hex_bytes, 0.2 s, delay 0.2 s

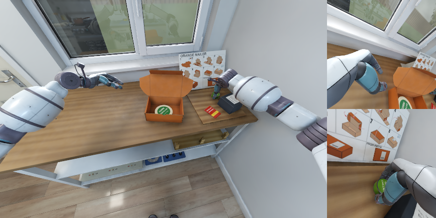R 423 584 686, 1 100 0, 48 0 88, 54, tips 21 21 153, 30 95 155, 6 96 155. L -279 416 581, 85 52 8, 20 -19 -96, 18, tips 21 -31 153, 23 -85 155, 8 -54 93. Base. Head 0 48. Camera 621, 0 74 67, 100 0 0

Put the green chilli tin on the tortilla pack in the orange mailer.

800800800800800800B0F7FE8517F68017BB7FC8007D27FD800800800800800800D87800800800800800800800800800800800800800800
